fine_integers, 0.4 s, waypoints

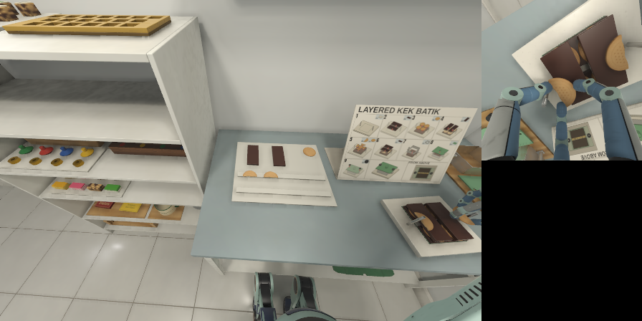R 310 -479 901, 1 0 -100, 78 62 1, 37, tips 0 -25 146, 26 14 147, -22 12 146. Base. Camera 59 216 1400, 64 5 -76, 8 -100 0
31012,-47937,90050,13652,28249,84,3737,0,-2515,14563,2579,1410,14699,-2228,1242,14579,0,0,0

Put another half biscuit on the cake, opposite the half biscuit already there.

31043,-48032,88847,13539,28299,70,2225,0,-2313,14564,1848,1081,14486,-1801,1302,14460,1,-12,0
